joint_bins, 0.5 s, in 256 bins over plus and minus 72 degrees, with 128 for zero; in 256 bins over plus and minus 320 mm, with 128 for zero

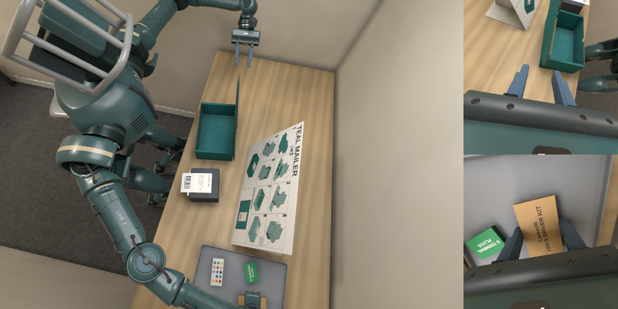R joints 90 54 -111 34 110 -72 -20, 541 -599 799, 13 -1 -99, -4 -100 0, 61. L joints 108 68 -102 86 144 -81 -74, 466 276 995, -3 -76 -65, -100 2 1, 40. Torso joints 288. Base. Camera 426 -426 1655, 2 40 -92, 100 5 4

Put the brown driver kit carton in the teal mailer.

141 136 128 143 120 119 136 131 128 128 128 128 128 128 128 93 128 128 128 128
